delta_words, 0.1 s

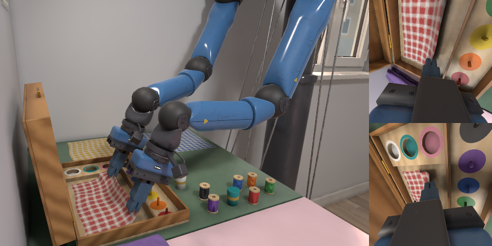R -186 369 723, -38 90 -20, 79 43 43, 2. L -98 369 560, -38 90 -20, 80 43 42, 2. Base. Camera 410, 1 29 96, 100 -5 0

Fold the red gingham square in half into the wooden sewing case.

R right 6 down 6 away 3 tipright 1 close 2 L right 5 down 6 away 3 tipright 1 open 2
